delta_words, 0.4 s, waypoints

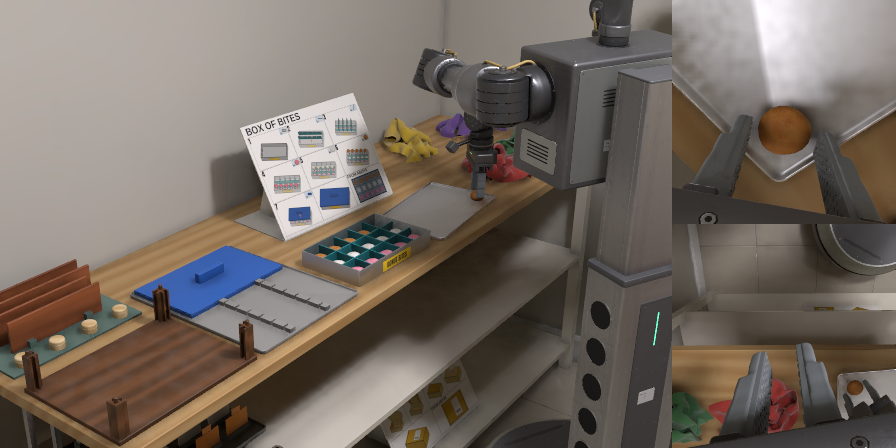R 679 674 2373, -1 100 0, -42 0 -91, 20. L 380 957 2386, 0 100 0, -10 0 99, 47. Camera 991, 0 41 91, 100 1 0

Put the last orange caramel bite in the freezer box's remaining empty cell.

R right 0 L down 4 near 1 tipaway 0
